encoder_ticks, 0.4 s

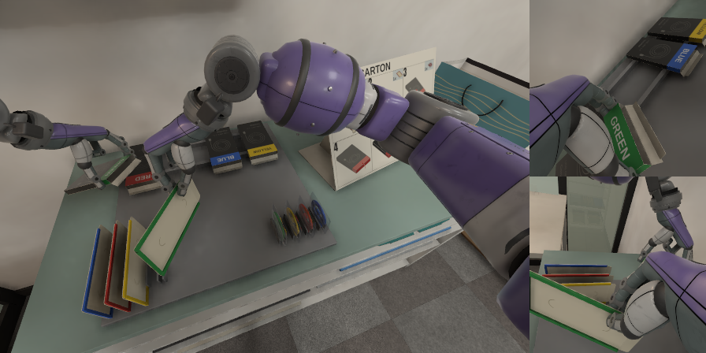R joints 98 32 -67 109 87 -68 17, 431 47 190, -29 14 -95, 48 88 -1, 0, tips 16 41 123, 23 51 125, 7 51 125, -10 43 56. L joints 98 50 -69 86 84 -63 6, 590 193 132, -17 -12 -98, -87 49 9, 84, tips 16 2 125, 24 -97 126, 6 -97 125, -10 -43 56. Torso joints 412. Base. Head -19 49. Camera 167 -25 488, 62 -21 -76, -32 -95 0
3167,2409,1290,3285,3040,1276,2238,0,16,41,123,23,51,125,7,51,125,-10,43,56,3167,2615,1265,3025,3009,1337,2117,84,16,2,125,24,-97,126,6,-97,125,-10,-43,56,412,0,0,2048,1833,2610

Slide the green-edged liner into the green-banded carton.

3179,2514,1303,3355,3034,1219,2414,0,17,58,117,22,44,121,5,41,120,-10,42,57,3164,2623,1216,3189,2814,1395,2380,69,15,-5,125,24,-93,127,6,-95,125,-10,-43,56,411,0,0,2048,1833,2609
